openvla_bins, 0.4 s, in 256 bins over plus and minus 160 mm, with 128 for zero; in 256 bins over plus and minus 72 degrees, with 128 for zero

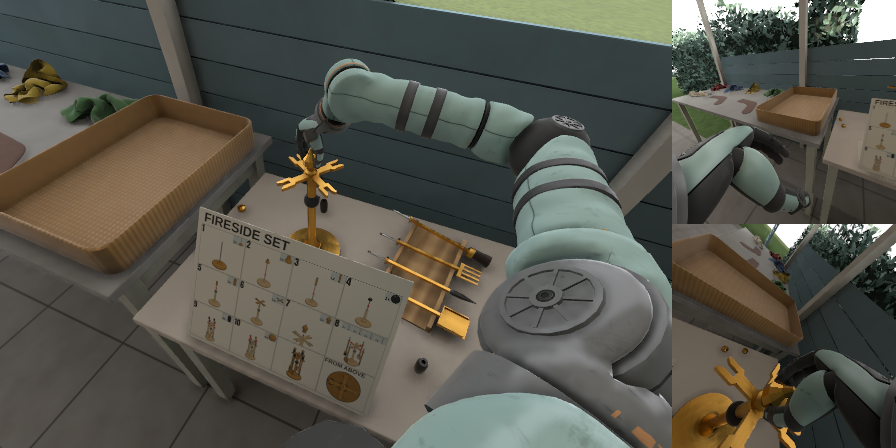R -51 -136 661, -4 69 73, -59 -60 53, 27, tips 12 20 104, 20 59 105, 5 59 105. L -565 221 276, 53 31 79, 48 66 -58, 46, tips 13 -10 105, 18 -68 105, 3 -69 105. Base. Head -39 44. Camera 702, 5 -68 -73

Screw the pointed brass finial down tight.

127 127 128 127 164 168 80 124 112 132 129 137 130 128 136 130 128 128 128 128 128 128 148 128 128 128 128 128 128 128 128 128 128 128 128 128 128
